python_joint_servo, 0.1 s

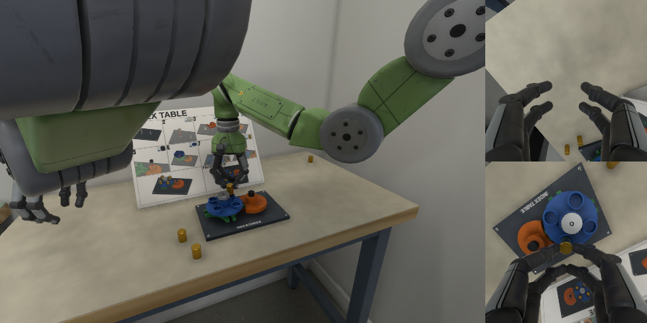R joints -18 4 20 85 126 140 97, 475 -69 895, 0 0 -100, 69 73 0, 14, tips 18 -15 146, 18 15 146, -18 6 143, -18 -5 143. L joints 15 8 40 57 132 132 -105, 542 322 922, 0 0 -100, 74 -67 0, 43, tips 18 30 146, 18 -30 146, -18 -30 146, -18 30 146. Torso joints 801. Base. Camera -24 217 1183, 78 -51 -37, -56 -83 -3
right.servo_j([-0.312, 0.069, 0.349, 1.492, 2.198, 2.451, 1.693])
right.gripper.move(0.014)
right.move_thumb(0.018, -0.015, 0.146)
right.move_index(0.018, 0.015, 0.146)
right.move_middle(-0.018, 0.006, 0.143)
right.move_ring(-0.018, -0.005, 0.143)
left.servo_j([0.264, 0.138, 0.690, 0.997, 2.304, 2.299, -1.840])
left.gripper.move(0.043)
left.move_thumb(0.018, 0.030, 0.146)
left.move_index(0.018, -0.030, 0.146)
left.move_middle(-0.018, -0.030, 0.146)
left.move_ring(-0.018, 0.030, 0.146)
torso.move(0.801)
base.move(0.000, 0.000, 0.000)

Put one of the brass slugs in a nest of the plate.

right.servo_j([-0.311, 0.073, 0.333, 1.491, 2.219, 2.424, 1.712])
right.gripper.move(0.000)
right.move_thumb(0.018, -0.001, 0.140)
right.move_index(0.020, -0.005, 0.137)
right.move_middle(-0.018, -0.004, 0.138)
right.move_ring(-0.018, 0.005, 0.138)
left.gripper.move(0.044)
left.move_index(0.018, -0.030, 0.147)
left.move_middle(-0.018, -0.030, 0.147)
left.move_ring(-0.018, 0.030, 0.147)
